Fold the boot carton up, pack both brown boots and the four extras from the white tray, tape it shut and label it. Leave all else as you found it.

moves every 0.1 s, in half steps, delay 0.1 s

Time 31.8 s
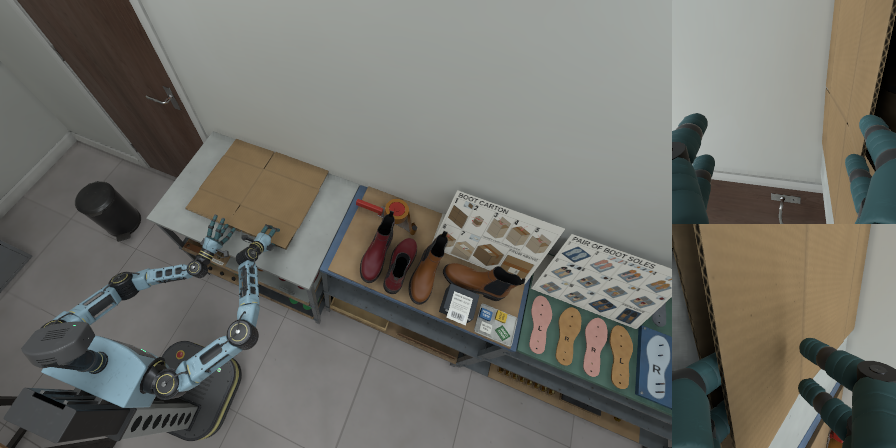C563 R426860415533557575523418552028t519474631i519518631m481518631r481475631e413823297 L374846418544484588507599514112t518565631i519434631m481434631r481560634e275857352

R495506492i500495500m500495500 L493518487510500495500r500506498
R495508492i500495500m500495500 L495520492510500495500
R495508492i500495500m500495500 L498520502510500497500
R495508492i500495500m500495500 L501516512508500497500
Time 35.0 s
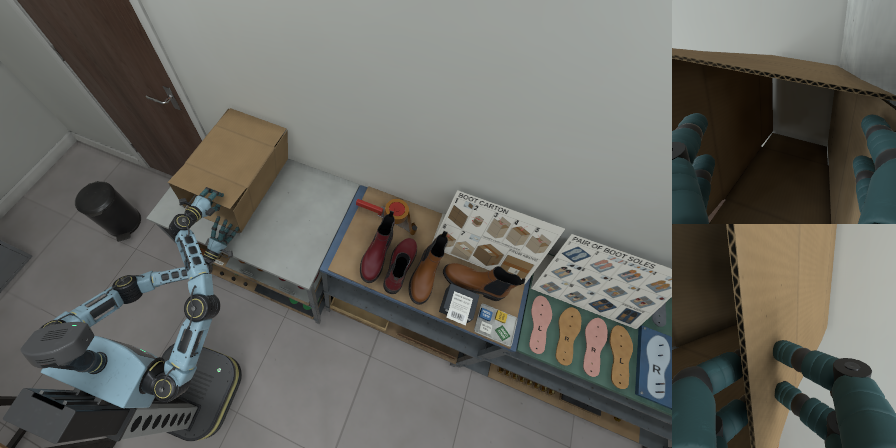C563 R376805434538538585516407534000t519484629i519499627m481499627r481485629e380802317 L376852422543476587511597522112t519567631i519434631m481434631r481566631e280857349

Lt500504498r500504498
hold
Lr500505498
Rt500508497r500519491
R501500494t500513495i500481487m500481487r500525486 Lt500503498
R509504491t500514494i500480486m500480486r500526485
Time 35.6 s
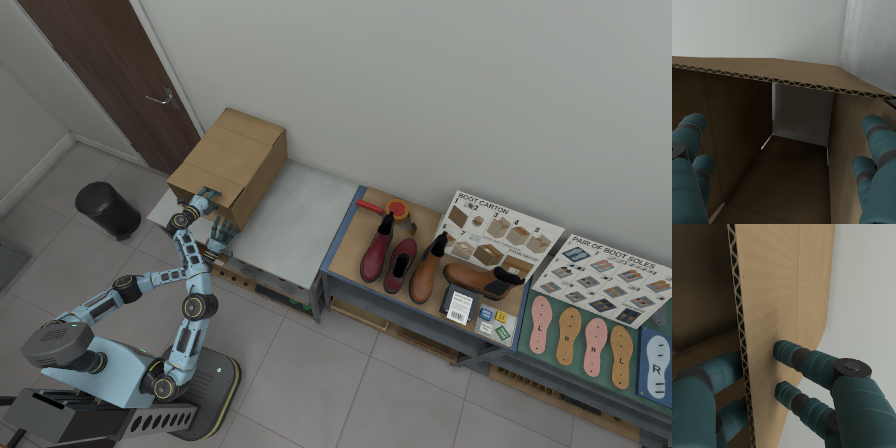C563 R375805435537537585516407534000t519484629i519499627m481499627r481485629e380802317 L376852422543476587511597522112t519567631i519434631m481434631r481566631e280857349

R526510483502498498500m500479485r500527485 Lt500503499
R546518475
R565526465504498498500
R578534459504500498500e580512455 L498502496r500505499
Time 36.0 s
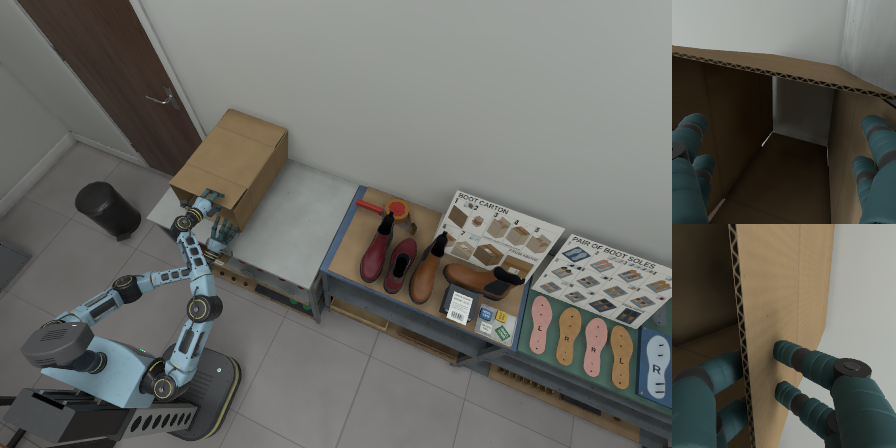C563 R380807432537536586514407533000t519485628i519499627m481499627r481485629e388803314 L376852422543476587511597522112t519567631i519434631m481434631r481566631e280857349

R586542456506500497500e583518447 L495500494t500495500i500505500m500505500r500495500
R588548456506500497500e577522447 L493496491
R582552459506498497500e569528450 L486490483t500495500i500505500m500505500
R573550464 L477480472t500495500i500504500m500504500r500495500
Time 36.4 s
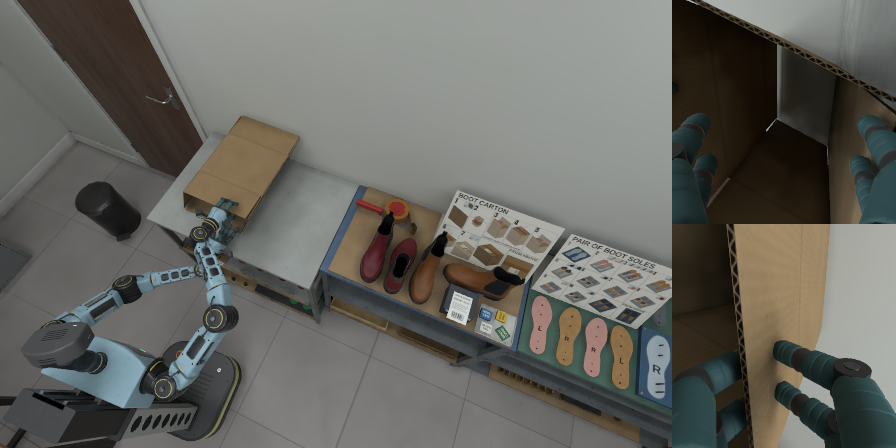C563 R395815425538532587513405529000t519485628i519499627m481499627r481485629e402807304 L375852421543476587511597521108t519562631i519438631m481438631r481562631e278857350

R557544470504498498500 L462478466500500498500t500495500i500505500m500505500r500495500
R540534478 L448476461497502494500t500495500r500495500
R525522485502500498500 L436474467495504489500t500495500i500504500m500504500r500495500
R511510493 L429474478490506483500t500495500i500504500m500504500r500495500e426518518
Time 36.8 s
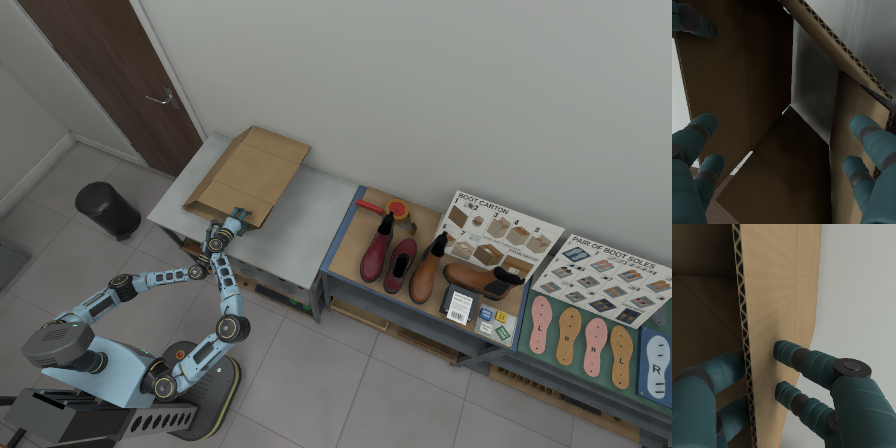C563 R405822420538530588512405527000t519485628i519499627m481499627r481485629e409811299 L369849416544477587512597520097t519556631i519443631m481443631r481556631e268862353

L429472494485508475500t500495500i500504500m500504500r500495500e429510518
L433474513480512468500t500495500i500504500m500504500r500495500
L437472527476514462500t500495500i500504500m500504500r500495500
L439472535473514459500t500495500i500504500m500504500r500495500
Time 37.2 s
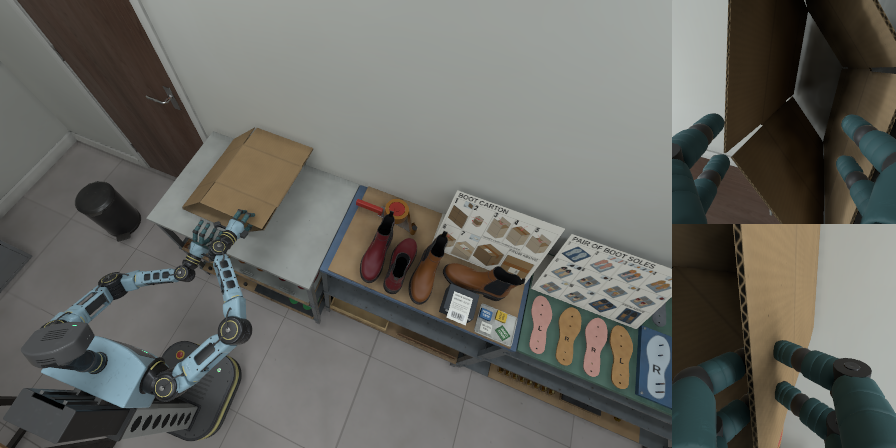C563 R407823420538529588512404527000t519485628i519499627m481499627r481485629e409811298 L358845415545479586527596509086t519550631i519448631m481448631r481551631e256863355

L440472537473514459500t500495500i500504500m500504500r500495500
L442474538473516459500t500495500i500504500m500504500r500495500
L442474538473516459500t500495500i500504500m500504500r500495500e452498503
L444476538473516459500t500495500i500504500m500504500r500495500e454496503
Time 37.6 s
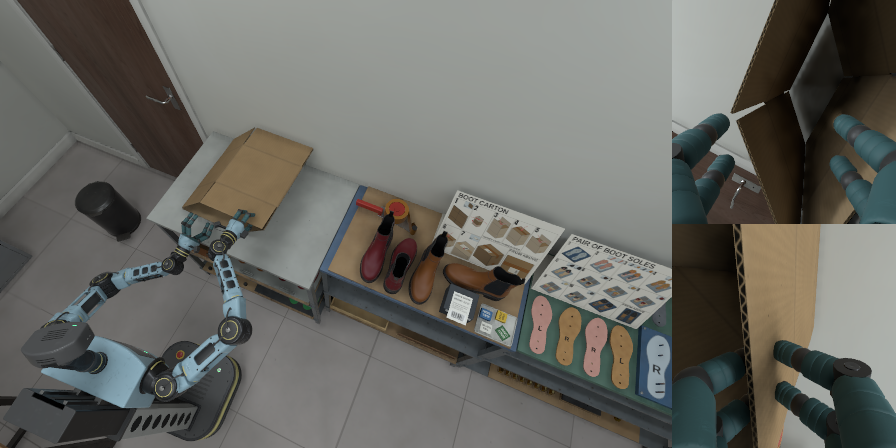C563 R407823420538529588512404527000t519485628i519499627m481499627r481485629e409811298 L348840422549482585550586490076t519544631i519452631m481452631r481545631e247864356

L450476540476514462500t500495500i500504500m500504500r500495500
L463480544478512468500t500495500i500504500m500504500r500495500
L479484549485508475500t500495500i500504500m500504500r500495500
L496490555490506485500t500495500i500505500m500505500r500495500
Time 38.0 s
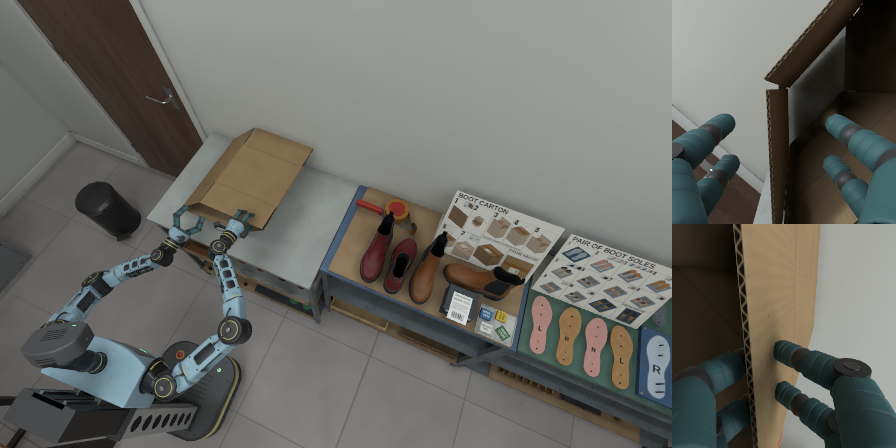C563 R406823420538529588512404527000t519485628i519499627m481499627r481485629e409811298 L340837430552483584565571474066t519538631i519456631m481456631r481540631e242863356

L508494557495502492500t500495500i500505500m500505500r500495500
L516496557t500495500i500505500m500505500r500495500
L520498550t500495500i500505500m500505500r500495500
L516498540500500500500t500495500i500505500m500505500r500495500e535480508
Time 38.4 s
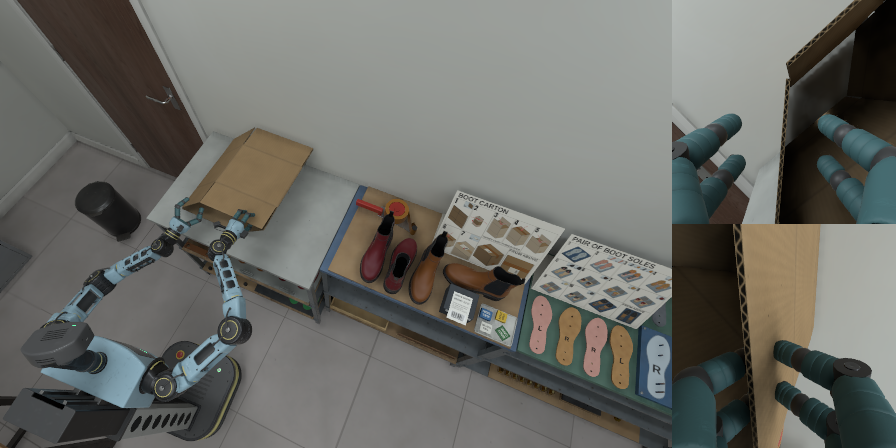C563 R407823420538529588512404527000t519485628i519499627m481499627r481485629e409811298 L342836438552483583568567470056t519533631i519461631m481461631r481535631e247862357

L511500527t500495500i500505500m500505500r500495500
L505498513t500495500i500505500m500505500r500495500
Lt500495500i500505500m500505500r500495500
Lt500495500i500505500m500505500r500495500
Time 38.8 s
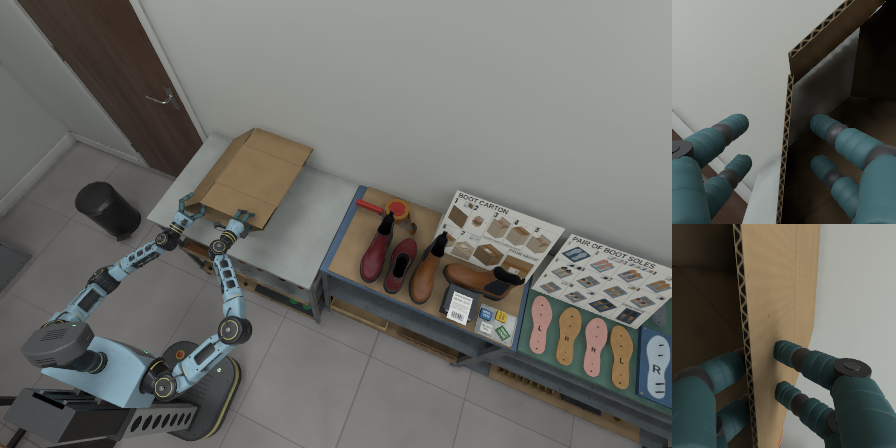C563 R407823420538529588512404527000t519485628i519499627m481499627r481485629e409811298 L344836445553483583568567470043t519526631i519467631m481467631r481529631e251859358

Lt500495500i500505500m500505500r500495500
Lt500495500i500505500m500505500r500495500
Lt500495500i500506500m500506500r500495500
Lt500495500i500506500m500506500r500495500
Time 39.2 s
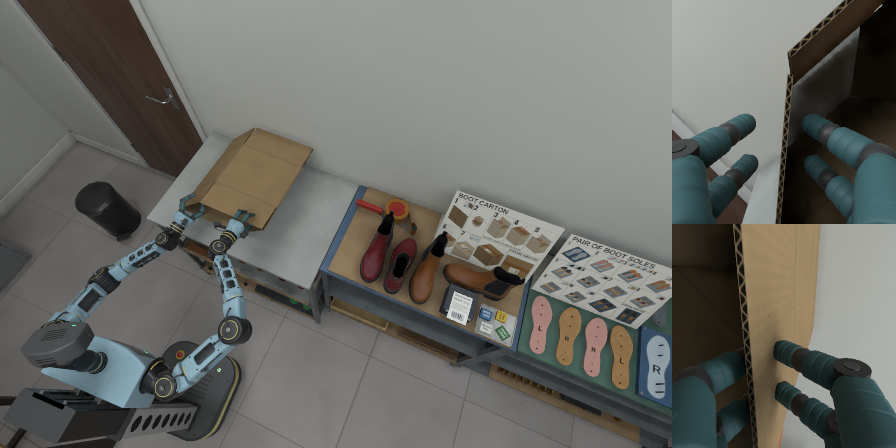C563 R407823420538529588512404527000t519485628i519499627m481499627r481485629e409811298 L344836445553483583568567470032t519520631i519472631m481472631r481524631e251859358

Lt500495500i500506500m500506500r500495500
Lt500495500i500506500m500506500r500495500
Lt500495500i500506500m500506500r500495500
Lt500495500i500506500m500506500r500495500
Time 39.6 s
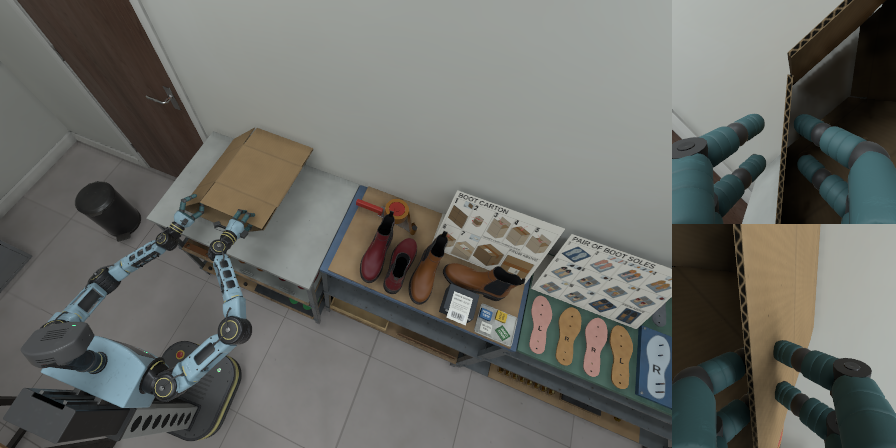C563 R407823420538529588512404527000t519485628i519499627m481499627r481485629e409811298 L344836445552483583568567470019t519514631i519479631m481479631r481518631e251859358

Rt500507498i500489494m500489494r500515494 Lt500495500i500506500m500506500r500495500
Rt500501500i500501500m500501500r500501500 Lt500495500i500506500m500506500r500495500
Rt500498500i500502500m500502500r500498500 Lt500500499i500506500m500506500r500495500
Rt500496500i500504500m500504500r500496500 Lt500501500i500506500m500506500r500495500
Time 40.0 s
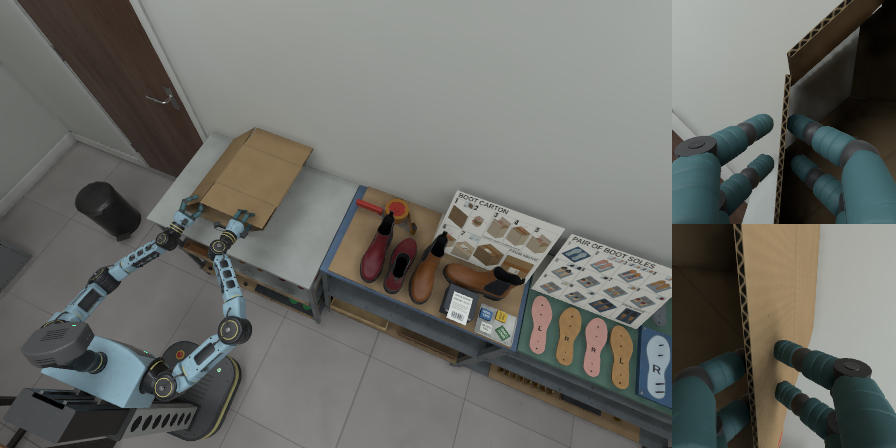C563 R406823420538529588512404527000t519484629i519501628m481500628r481484629e409811298 L344836445553483583568567470007t519508631i519486631m481486631r481512631e252859358

Rt500488501i500518502m500518502r500489501 Li500506500m500506500r500495500
Rt500483502i500526503m500526503r500483501 Li500506500m500506500r500495500
Rt500488502r500483501 Li500506500m500501500r500495500
Rt500497501m500514502r500493501 Lt500490496i500512494m500513494r500488494
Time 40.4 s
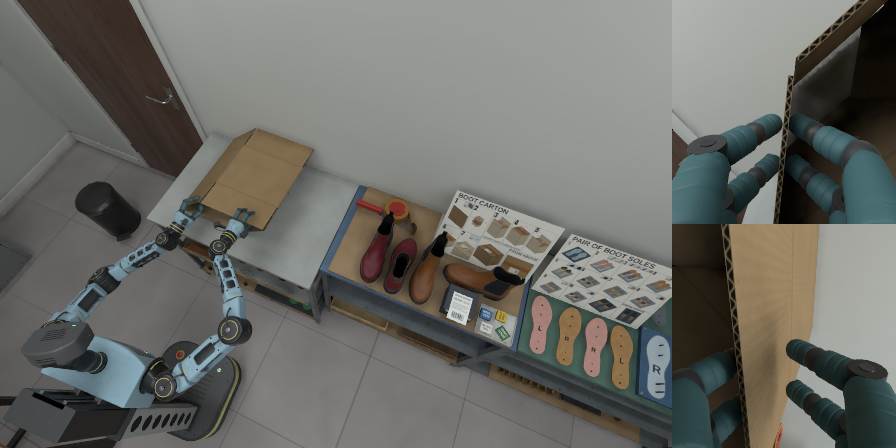C563 R406823420538529588511404527032t519470630i519519630m481518630r481472630e409811298 L344836445553483583568567470002t519511632i519493631m481490632r481508632e251859358

Rt500503501i500507501m500507501r500502501 Lt500482491i500522486m500525485r500477486
Rt500503500 Lt500476486i500529478m500533477r500469478
Lt500478487r500471479
hold
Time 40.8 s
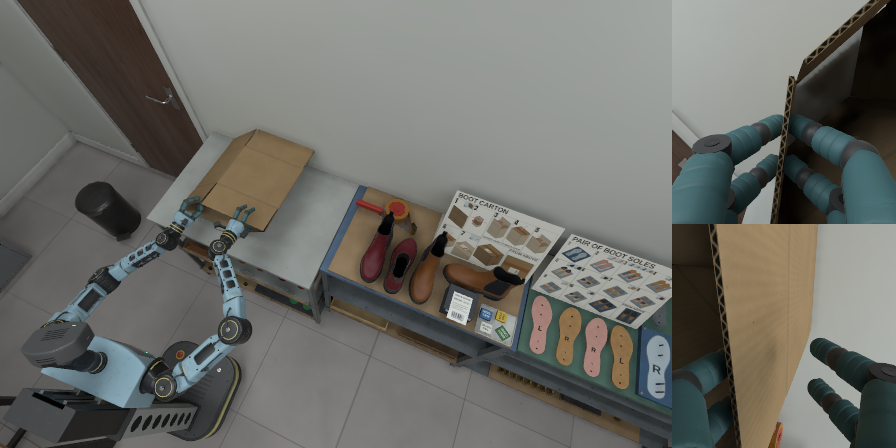C563 R407823420538529588511404527041t519471631i519528631m481528631r481470631e409811298 L344836445553484583568567470000t518508630i519495630m481492631r481505630e251859358

R498498496m500501500 Li500528480
R497498494
R492498485
R487498469
R479498452
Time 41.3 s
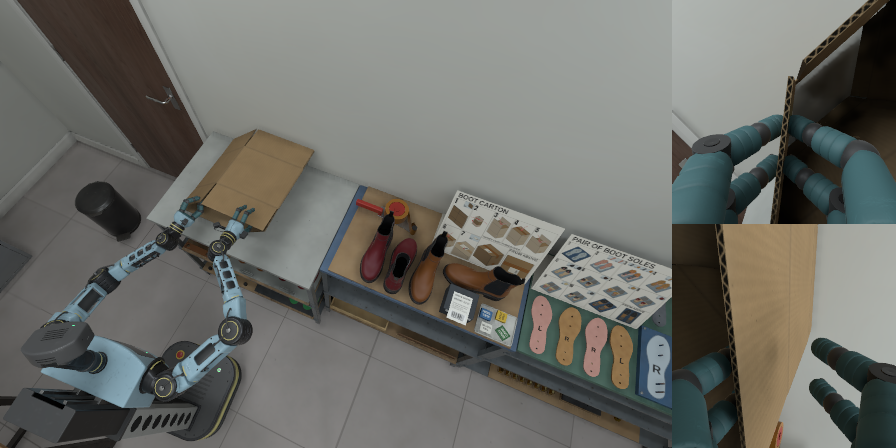C563 R406823418538529588511404527041t519471631i519529631m481529631r481471631e410811297 L344836445553484584568567470000t518508630i519495630m481492631r481505630e251859358

R473500437500500498500
R474506430501502490500e522498463
R479512434500502482500
R488522447501504468500
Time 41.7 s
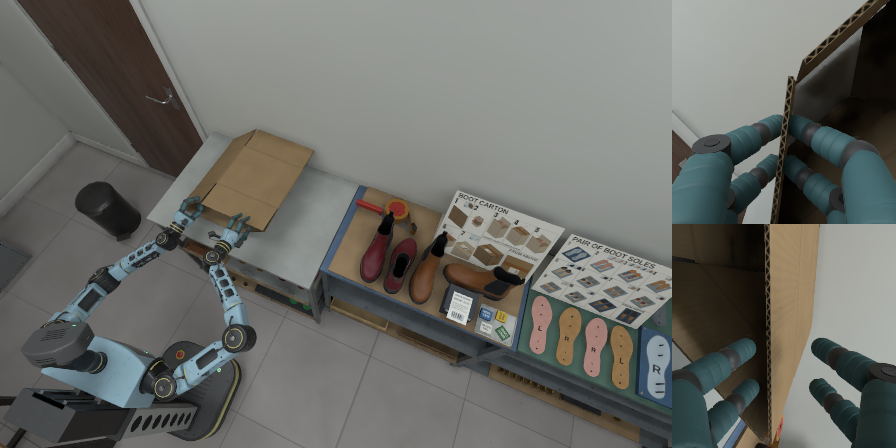C563 R402824407540527588507404527041t519471631i519529631m481529631r481471631e414811290 L344836445553484583568567470000t518508630i519495630m481492631r481505630e251859358

R500534462501506456500
R511544475502506445500
R516548482501508439500
R520550484501508437500e497518512
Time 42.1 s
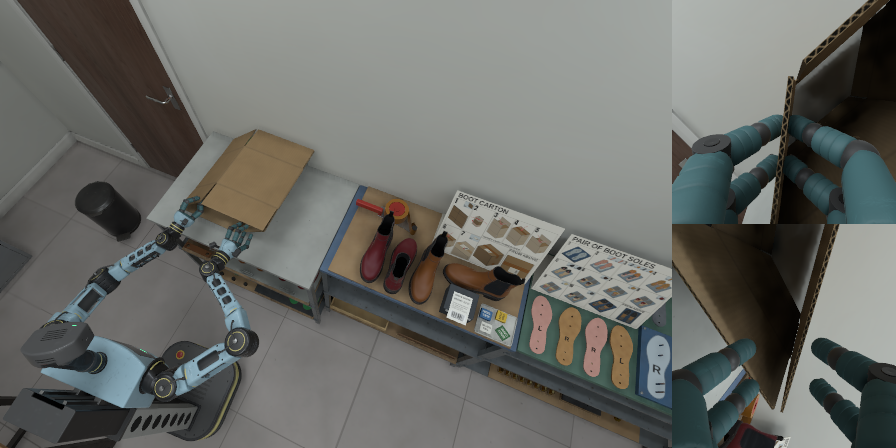C563 R403831402549513586479406526041t519471631i519529631m481529631r481471631e416814289 L344836445552484584568567470000t518508630i519495630m481492631r481505630e251859358

R518550484503508435500
R519546486503506437500
R517542486502506443500
R513536489501506456500
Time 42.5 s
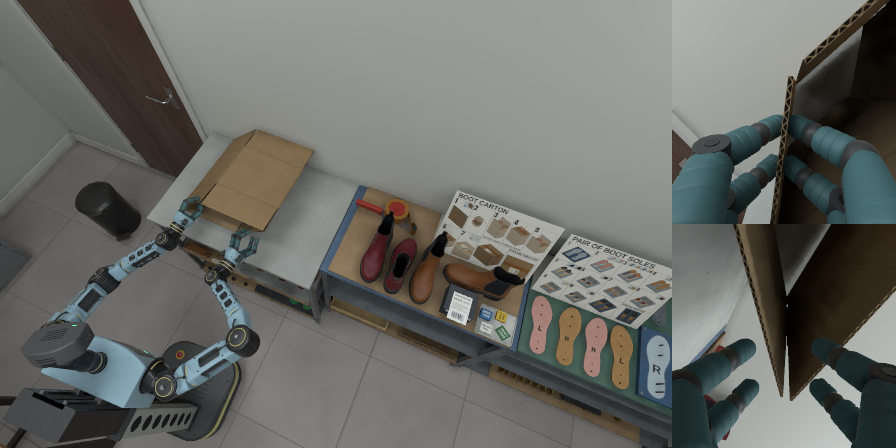C563 R407839400553493584448419527041t519471631i519529631m481529631r481471631e415818291 L344836445553484584568567470000t518508630i519495630m481492631r481505630e251859358

R509526491501504468500
R503516494502502480500 Lm500533477
R502506496
hold
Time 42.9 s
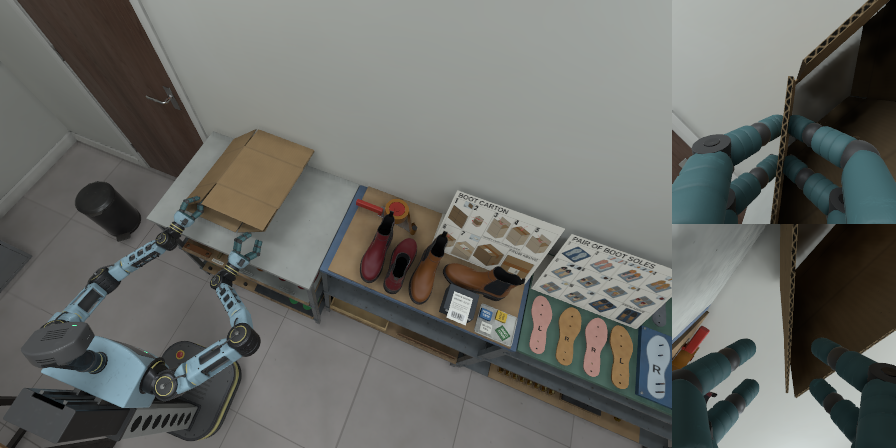C563 R408842398553484583436428527041t519471631i519529631m481529631r481471631e415820292 L344836445552484584568567470000t518508630i519495630m481492631r481505630e251859358

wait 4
R500496496
hold
L500496496
hold
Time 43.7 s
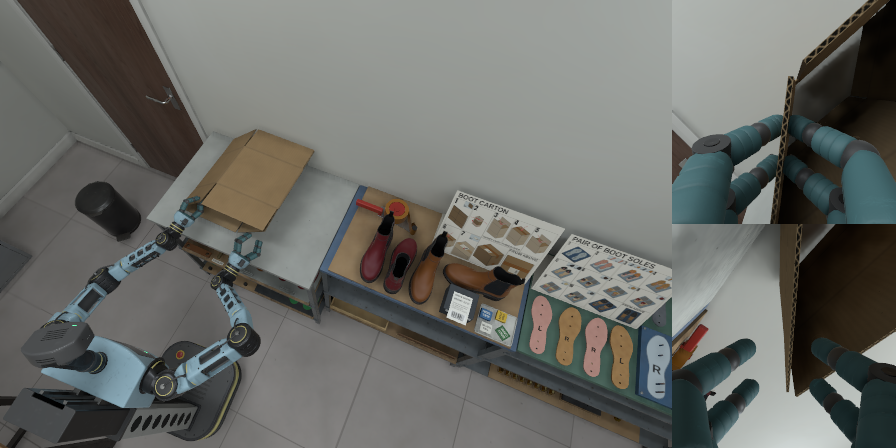C563 R409842398553484583436428527041t519471631i519529631m481529631r481471631e415820292 L344836445552484584568567470000t518508630i519495630m481492631r481505630e251859358

hold
hold
R494498505500502500500
R493498513500502502500
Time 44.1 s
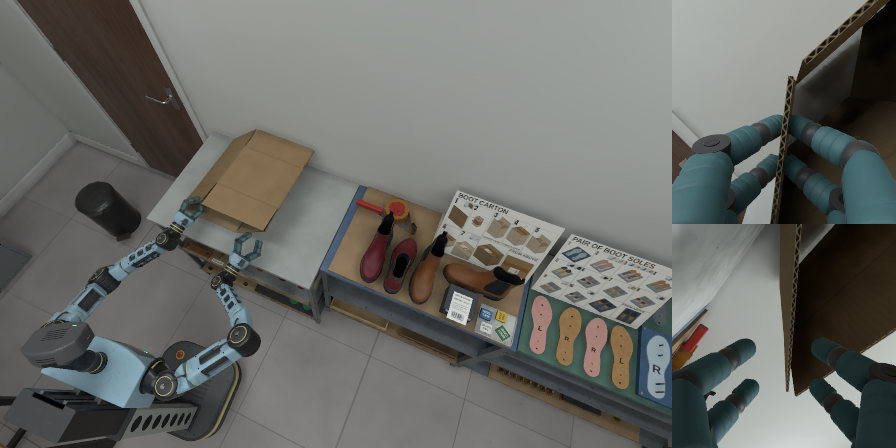C563 R409842398553484583436428527041t519471631i519529631m481529631r481471631e415820292 L345836444552484584568567470000t518508630i519495630m481492631r481505630e252859358

R493498525502504504500e481498530
R496496535503502506500e476498537
R503496544503502506500
R509496549502502504500
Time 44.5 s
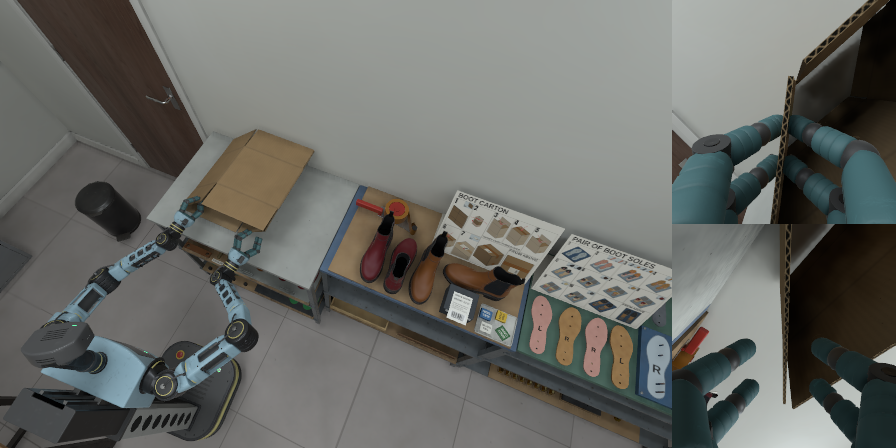C563 R408842404555485582439426528041t519471631i519529631m481529631r481471631e412820297 L345836444552484584568567470000t518508630i519495630m481492631r481505630e252859358

R513498547 Li500527481m500533476
R512498539t500505500i500495500m500495500r500505500
R511498525 L498498498
R507498513t500505500i500495500m500495500r500505500
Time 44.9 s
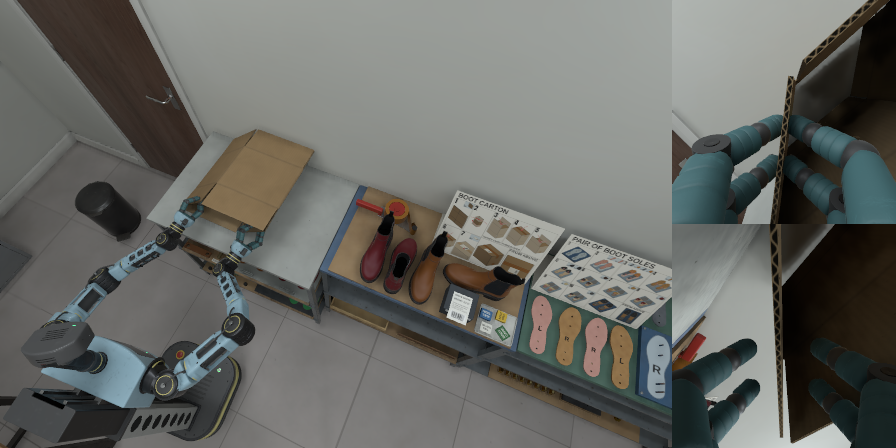C563 R411842412556485581440425528035t519475631i519526631m481526631r481474631e409821302 L345836444552484584568567470000t518508630i519495630m481492631r481505630e251859358

Rt500505500i500494500m500495500r500505500
Rt500505500i500495500m500495500r500505500
Rt500505500i500495500m500495500r500505500
R498498498t500505500i500495500m500495500r500505500
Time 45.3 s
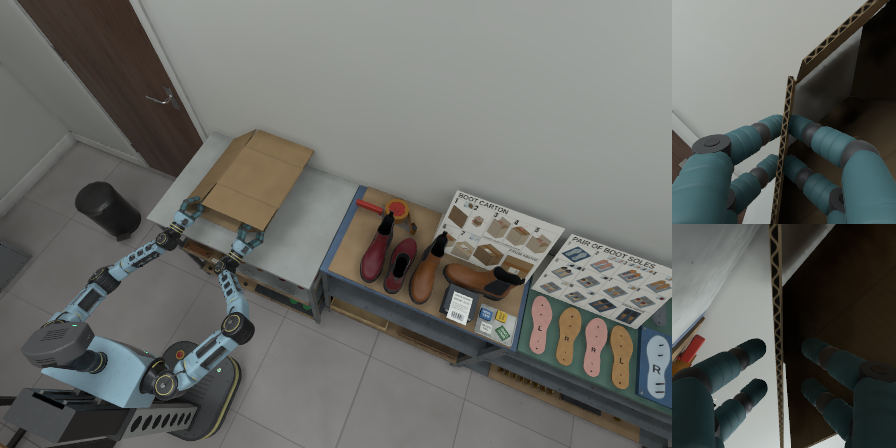C563 R411842413556485581440425527023t519480631i519520631m481521631r481480631e409822302 L345836444552484584568567470000t518508630i519495630m481492631r481505630e251859358

Rt500505500i500495500m500495500r500505500
Rt500505500i500495500m500495500r500505500
Rt500505500i500495500m500495500r500505500
Rt500505500i500495500m500495500r500505500
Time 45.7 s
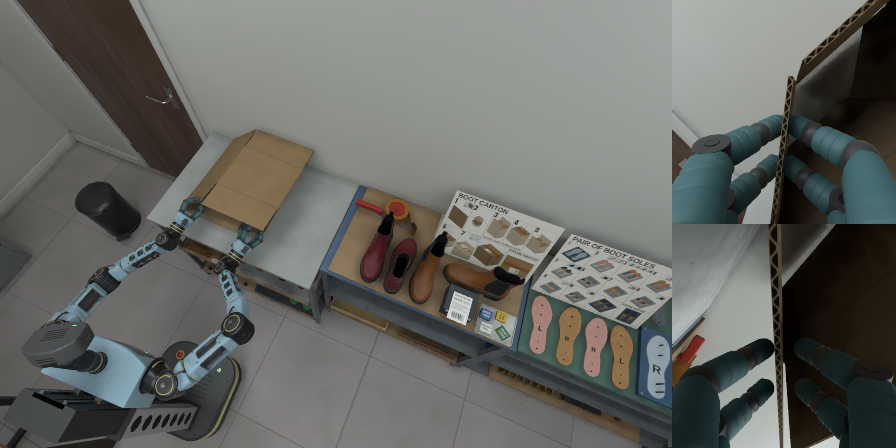C563 R411842413556485582440425527012t519487631i519514631m481515631r481485631e408822302 L345836444552484584568567470000t518508630i519495630m481492631r481505630e251859358

Rt500505500i500495500m500495500r500505500
Rt500505500i500495500m500495500r500505500
Rt500505500i500495500m500495500r500505500
Rt500499500i500495500m500495500r500505500
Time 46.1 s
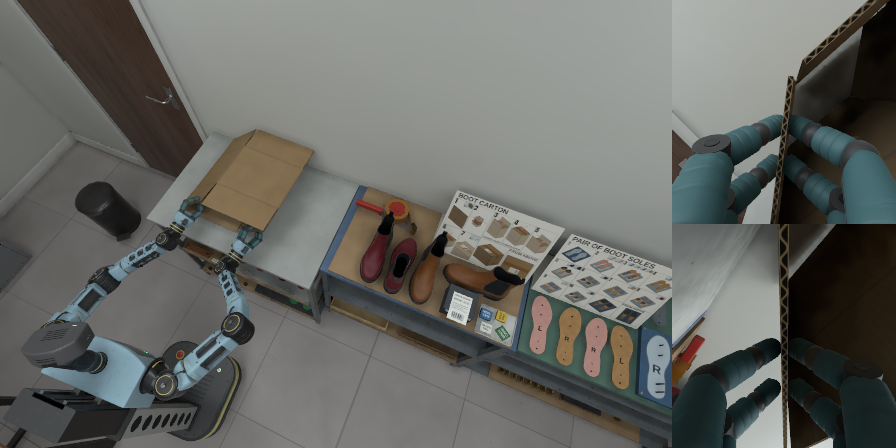C563 R411842413556485582440425528001t519492632i519509632m481509631r481491631e409822302 L345836444552484584568567470000t518508630i519495630m481492631r481505630e251859358

Ri500499500m500497500r500505500
Rt500510496i500487494m500488494r500512494
Rt500519491i500475485m500476486r500524485
Rt500523486i500467476m500468477r500532476
R498498498t500521487i500468477r500531478
L498496498
R492492501497500494500r500530479 L492490501497500494500
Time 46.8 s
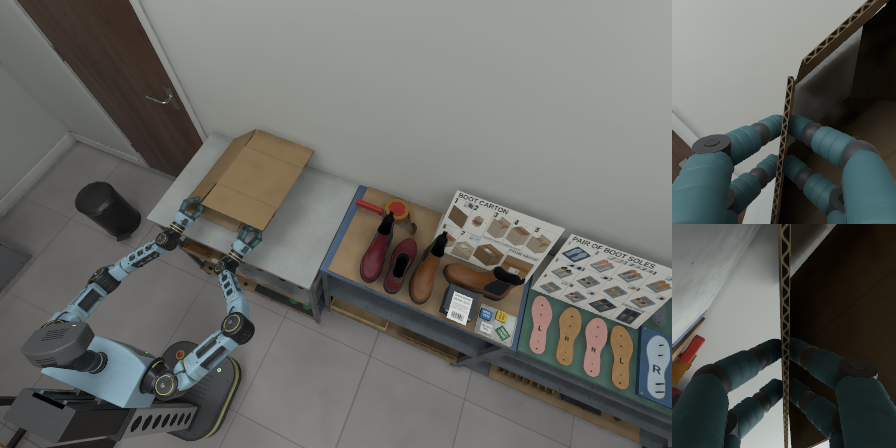C563 R411842413556485582440425528000t519494630i519507631m481507631r481494631e408822302 L344836444552484584568567470000t518508630i519495630m481492631r481505630e251859358

R486486503495500489500 L484484504495500489500
R475476507490500479500 L471474509491500477500t500480489i499527482m499534475
R465466512486500467500e482476516 L457464515486500467500
R452458517481498458500e474466521 L442456522481500456500
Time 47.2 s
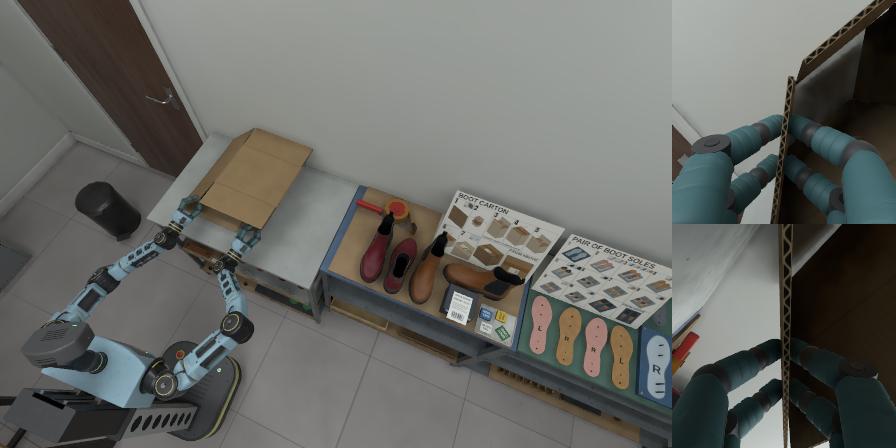C563 R409839414555484582434431530000t519494630i519507631m481507631r481494631e407819303 L342833446551482584573560468000t518508630i519495630m481492631r481505630e250860358

R442456522478498450500e469466526 L431452528476500450500
R436458525476500446500e465466526 L421454533476500444500
R432460525476500444500e467478526 L419458533476500444500
R432464519474500444500e472484521 L418466527476500442500
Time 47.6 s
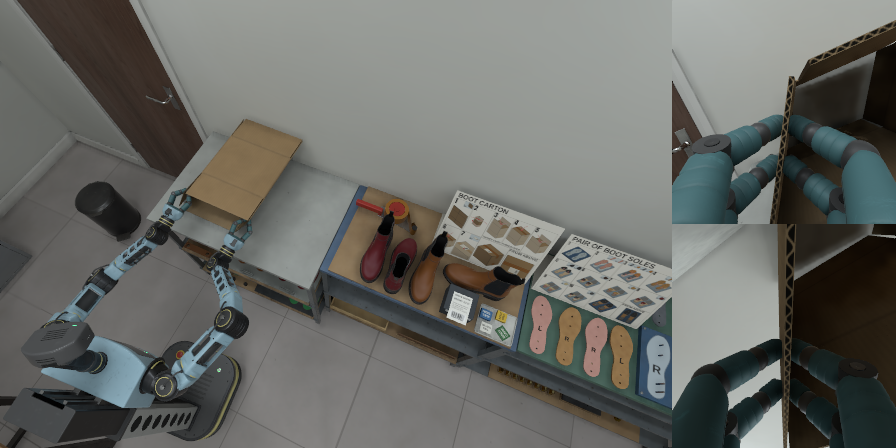C563 R399832418549479585417458537000t519494630i519507631m481507631r481494631e402813307 L330826451546480587586532462000t518508630i519495630m481492631r481505630e247861358

R433470513474500444500e476484517 L420470519476500442500
R438472503476500444500e481480510 L422472508476500442500
R445474494476500444500e490482503 L432476499476500444500r499473481
R457478489476500444500 L443480494476500444500e514530480
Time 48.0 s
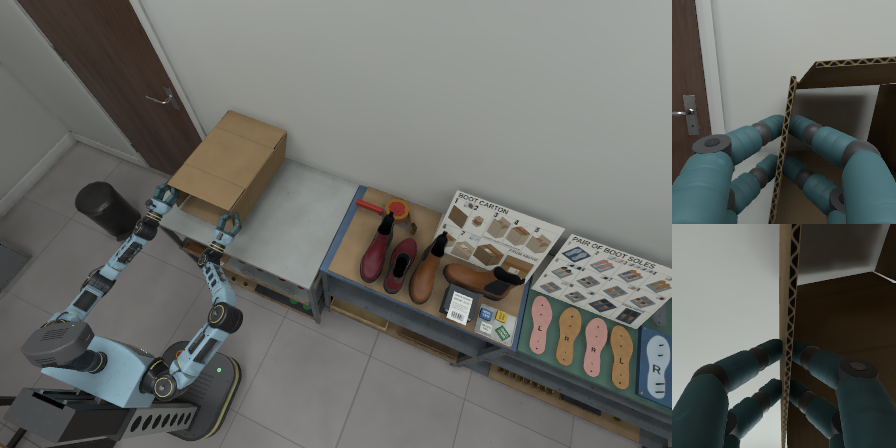C563 R388827421542478588409493541000t519494630i519507631m481506630r481493631e399810309 L316821455539479590591497459000t518509630i519495630m481491631r481504630e244864356

R468482487476500444500e503484492 L457484493476500444500t501479488i499526482r499473481e539538474
R483488488478500448500e507490489 L471490493476498446500e559538471
R493490491481500454500e509492489 L481496496479498452500i499525483m499535474r499474482e560528475
R499494494489500469500
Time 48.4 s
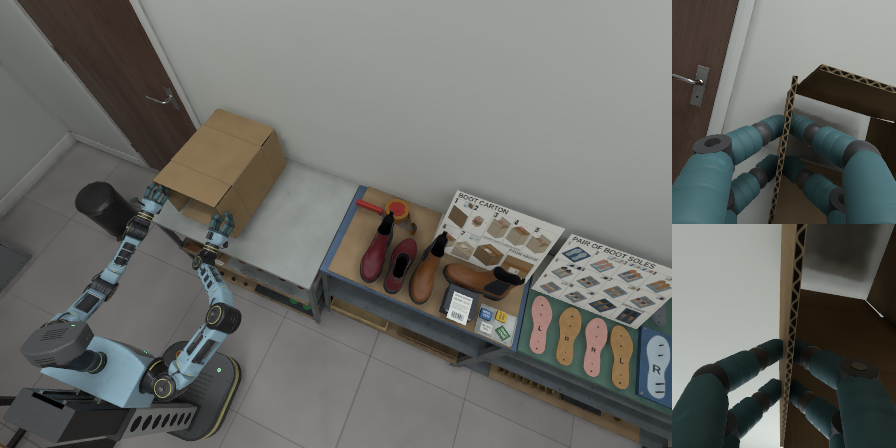C563 R382825419535479591412527539000t519495629i519507631m481506630r481493631e400807307 L309819454533482593585463462000t518509630i519496630m481491631r481504630e250869352

R500496496497500488500 L496496498497500486500
R496498498507500511500 L498496498509500509500
R494500499515500531500 L500494498517500528500
R494502501522500540500 L502494496520498540500
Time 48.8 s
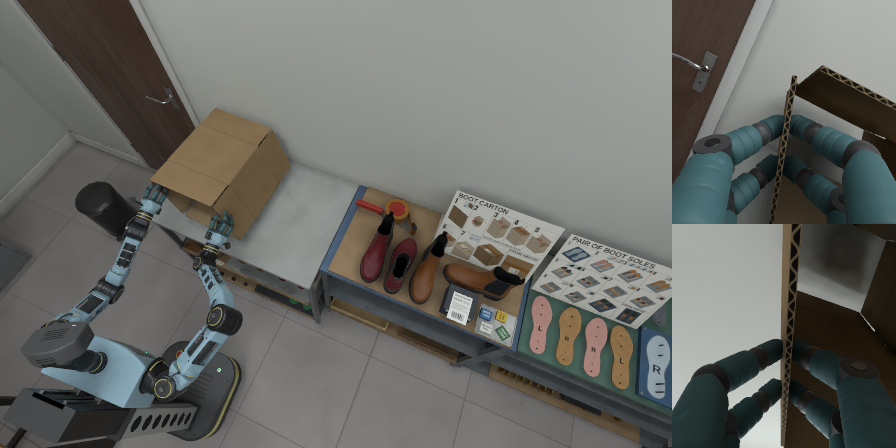C563 R382824419534480592413531539000t519494629i519507631m481506630r481493631e400808307 L309819454533482593583459463000t519509630i519495630m481491631r481504630e250869352

R494502499523500542500 L504494496520500540500
R496500498520500534500 L504494496518500532500
R498498498515500525500 L502496496515500523500
R500498498e493504507
